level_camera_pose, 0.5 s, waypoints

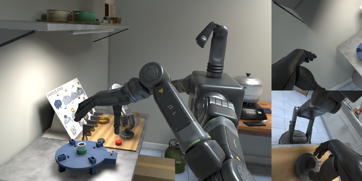R -20 575 1221, 1 100 0, 66 0 -75, 42, tips 15 18 124, 24 74 125, 6 74 125, -10 40 66, -22 39 60. L -94 287 622, -29 95 5, 94 30 -15, 96, tips 15 12 123, 21 -106 124, 4 -106 125, -13 -107 122, -28 -104 102. Base. Camera 1510, 2 28 96, 100 -5 0
R495644555501600500566500425042t500500500i500500500m500500500r500500500l500500500 L476572405471595505594530485096t500500500i500500500m500500500r500500500l500500500 B500500500

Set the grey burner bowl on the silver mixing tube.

R495649555500600501566501425026t500508500i500492500m500490500r500500499
